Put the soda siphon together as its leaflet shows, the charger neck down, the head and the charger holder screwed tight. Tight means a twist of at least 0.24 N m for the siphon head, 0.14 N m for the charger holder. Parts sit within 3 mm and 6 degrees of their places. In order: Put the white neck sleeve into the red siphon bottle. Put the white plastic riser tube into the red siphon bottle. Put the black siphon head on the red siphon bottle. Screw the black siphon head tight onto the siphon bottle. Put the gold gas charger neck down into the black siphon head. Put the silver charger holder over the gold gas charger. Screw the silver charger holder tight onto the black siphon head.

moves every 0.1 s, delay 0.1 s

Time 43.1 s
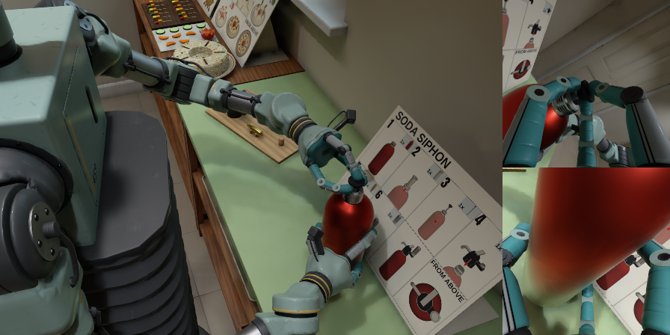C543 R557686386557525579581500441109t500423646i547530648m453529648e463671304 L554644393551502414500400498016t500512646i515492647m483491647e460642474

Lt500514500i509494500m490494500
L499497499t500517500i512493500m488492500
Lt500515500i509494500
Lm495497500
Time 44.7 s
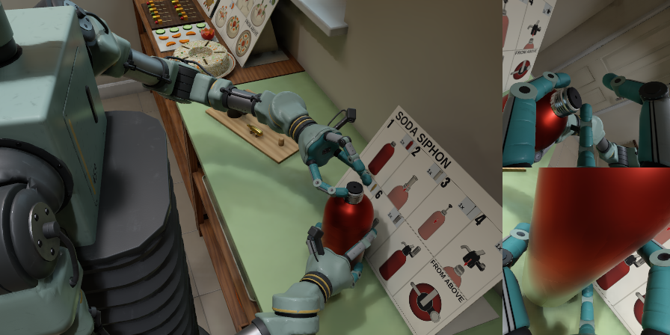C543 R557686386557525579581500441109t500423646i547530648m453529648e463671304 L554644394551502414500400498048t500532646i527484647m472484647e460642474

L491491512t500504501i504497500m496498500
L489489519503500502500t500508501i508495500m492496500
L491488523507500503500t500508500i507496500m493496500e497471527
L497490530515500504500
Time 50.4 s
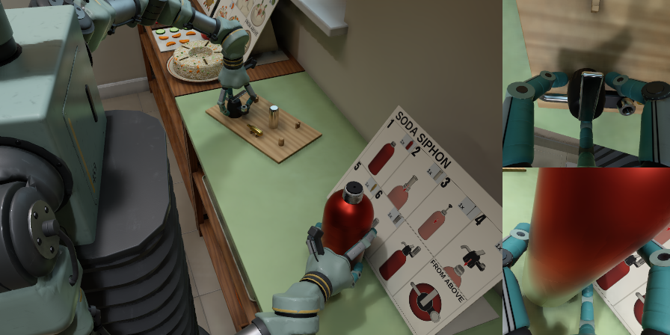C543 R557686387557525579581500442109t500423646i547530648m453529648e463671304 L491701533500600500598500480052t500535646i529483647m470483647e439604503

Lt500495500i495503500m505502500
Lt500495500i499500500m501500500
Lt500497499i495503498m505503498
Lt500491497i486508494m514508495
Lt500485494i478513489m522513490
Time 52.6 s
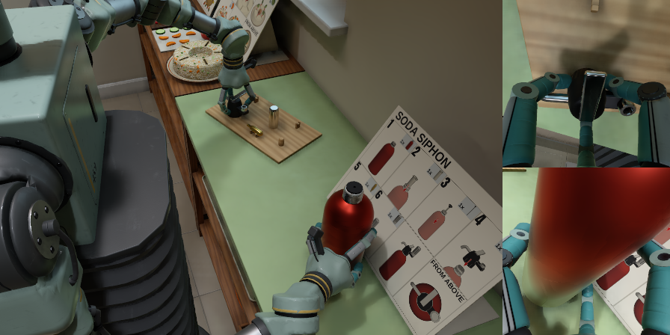C543 R557686387557525579581500442109t500423646i547530648m453529648e463671304 L491701533500600500598500480043t500530646i525486646m474485646e439604504

L514470482
L522465471
L529461460500499500500
L532460453
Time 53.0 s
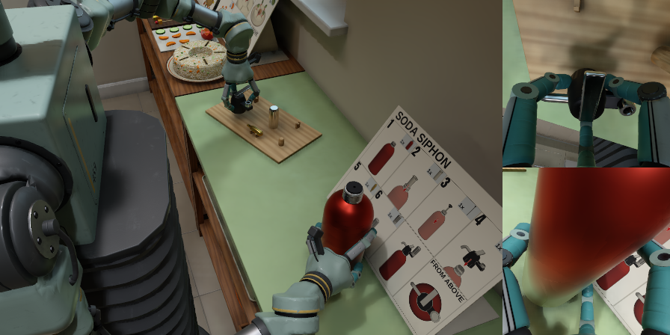C543 R557686387557525579581500442109t500423646i547530648m453529648e463671304 L496693528500600500598500480043t500530646i525486646m474485646e438599505

L532460449500501500500
L531461447500503500500
L530462445500504500500
L529464444500505500500
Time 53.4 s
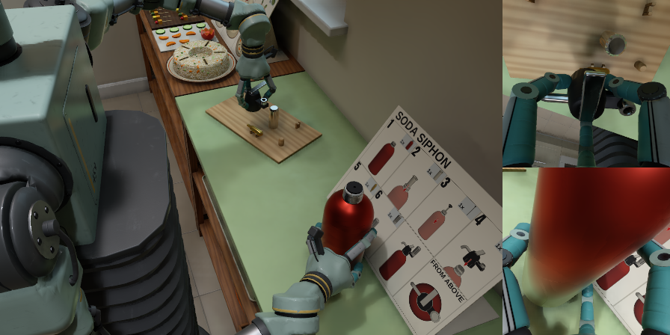C543 R557686387557525579581500442109t500423646i547530648m453529648e463671304 L507680511500600500598500479043t500530646i525486646m474485646e441595505

L528465442500506500500e530491493
L527466441500506500500e531489492
L526466440500507500500
L525467440500507500500
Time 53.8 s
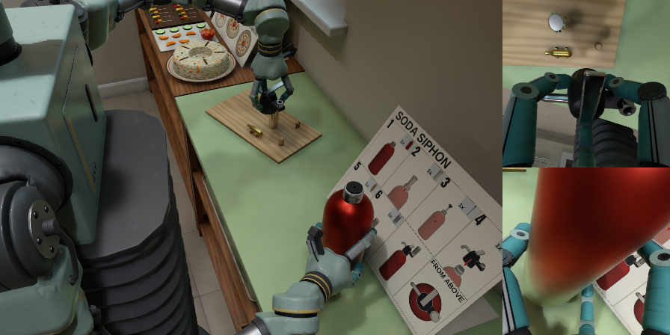C543 R557686387557525579581500442109t500423646i547530648m453529648e463671304 L518668492500600500596500473043t500530646i525486646m474485646e450591503

L524468439500507500500
L523469438500507500500
L522470437500508500500
L521471436499508500500
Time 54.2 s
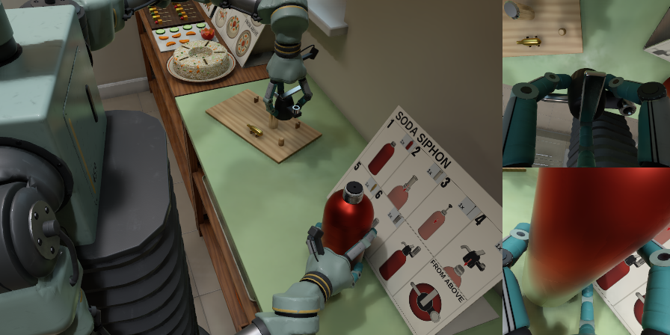C543 R557686387557525579581500441109t500423646i547530648m453529648e463671304 L527657471501600501594500465043t500530646i525486646m474485646e462588498

L520472436500508500500
L519473435500507501500
L519473434500507500500
L518474434499507500500
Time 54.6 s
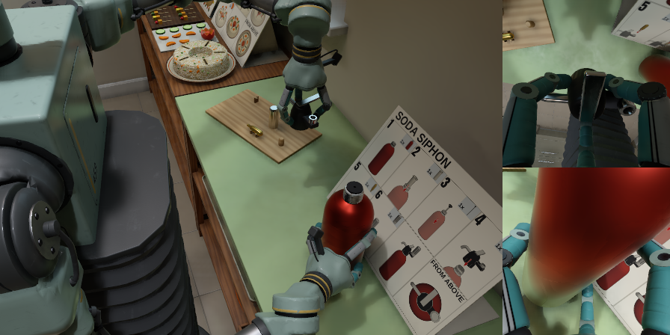C543 R557686387557525579581500441109t500423646i547530648m453529648e463671304 L534648448500600500590500456043t500530646i525486646m474485646e478584490

L517475433499507500500
L516476433500507500500
L515477432500507500500
L514479433500507500500
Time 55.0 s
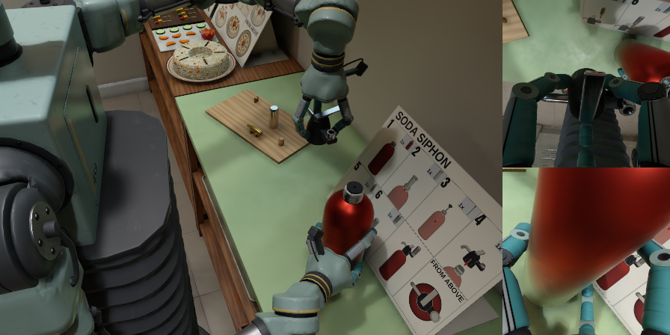C543 R557686387557525579581500441109t500423646i547530648m453529648e463671304 L541639425500600500586500448043t500530646i525486646m474485646e492580476

L512482437
L510485443500503499500
L507489455
L504493468
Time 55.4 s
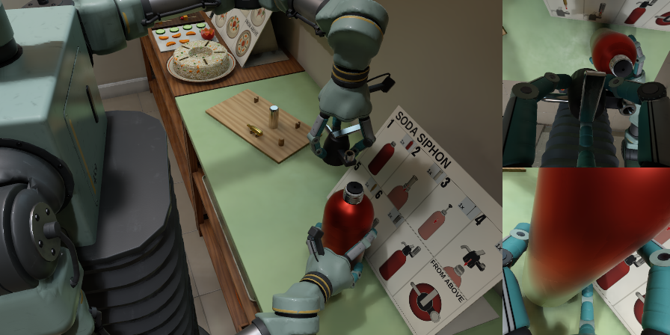C543 R557686386557525579581500441109t500423646i547530648m453529648e463671304 L546633403500600500582500443043t500530646i525486646m474485646e504576459

L501496483
hold
L499498498
hold
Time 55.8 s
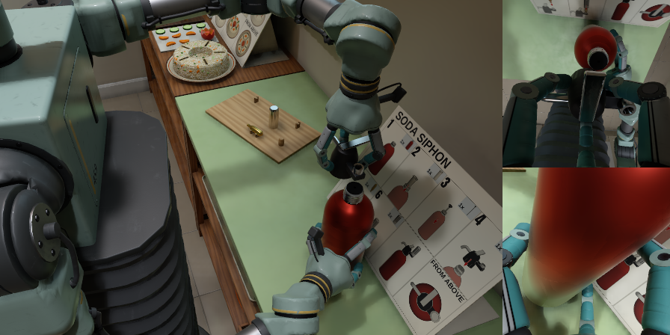C543 R557686386557524579581500441109t500423646i547530648m453529648e463671304 L548632394500600500582500442043t500530646i525486646m474485646e507575452

hold
hold
Li478510490m521513490
L498499501
L498500501
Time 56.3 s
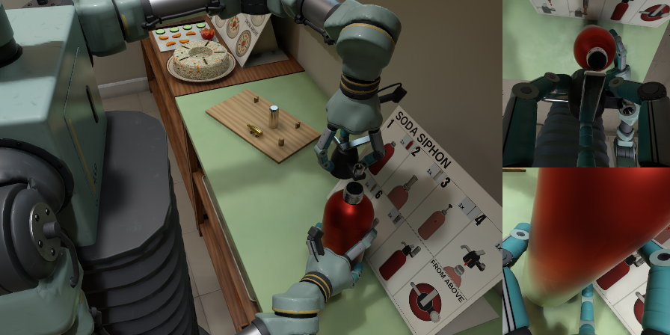C543 R557686386557525579581500441109t500423646i548530648m453529648e463671304 L548632394500600500582500442043t500530646i525485646m474485646e507575452

hold
hold
hold
L502503499
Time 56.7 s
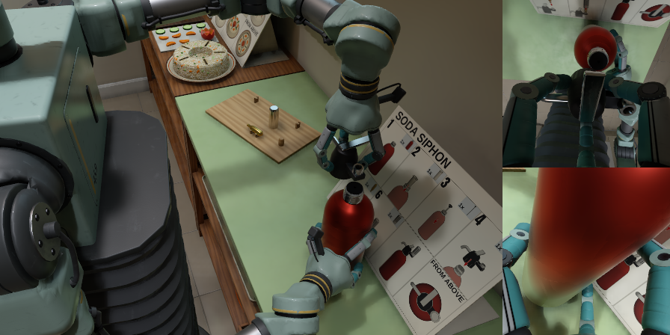C543 R557686386557525579581500441109t500423646i548530648m453529648e463671304 L548632395500600500582500442043t500530646i525485646m474485646e507575452

L506507498500499500500
L509509496
L511509495500498500500
L512508495
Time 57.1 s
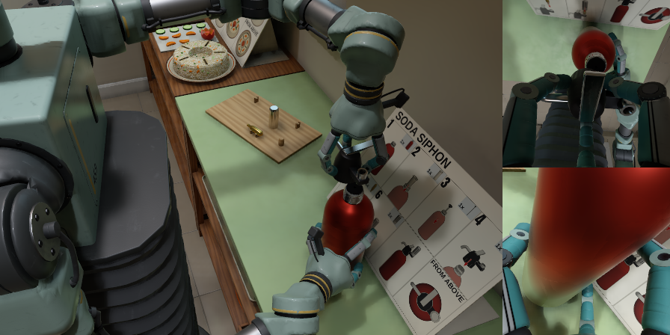C543 R557686386557525579581500441109t500423646i548530648m453529648e463671304 L550635394500600500582500443043t500530646i525485646m474485646e508576451

L511509496500498500500
L508510497
L504512498
L501512499
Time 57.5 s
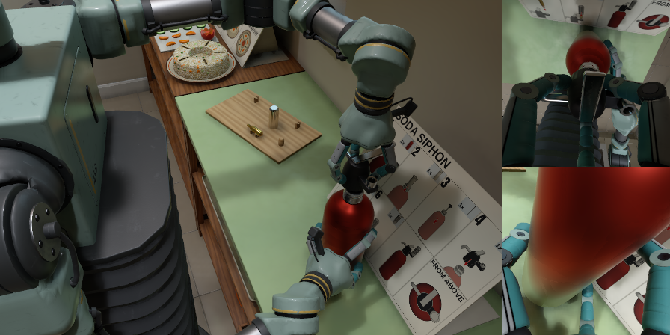C543 R557686386557525579581500441109t500423646i547530648m453529648e463671304 L554639392500600500583500445043t500530646i525485646m474485646e509578447

L499511500500500499500
L499510500
L498510500
hold
